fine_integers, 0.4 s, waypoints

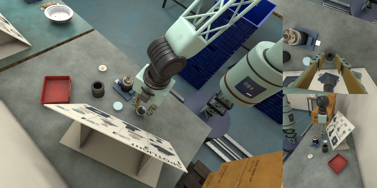R 748 -358 46, 0 0 -100, -16 99 0, 47. Base. Camera 1057 -246 678, -49 -23 -84, -66 73 19
74769,-35754,4587,-2552,31281,0,4690,0,0,0

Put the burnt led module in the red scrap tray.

74768,-35741,5409,-2533,31294,4,6086,0,0,0
